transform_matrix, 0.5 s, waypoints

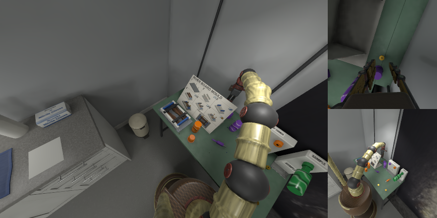R 810 223 133, -1 -1 -100, 98 19 -1, 44. Base. Camera 34 242 878, 41 37 -84, 67 -74 0
matrix: -0.190 0.982 -0.013 0.810 0.982 0.189 -0.008 0.223 -0.005 -0.014 -1.000 0.133; gripper: 0.044
base: 0.000 0.000 0.000

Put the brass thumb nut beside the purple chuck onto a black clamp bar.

matrix: -0.189 0.982 -0.007 0.806 0.982 0.189 -0.006 0.221 -0.005 -0.008 -1.000 0.024
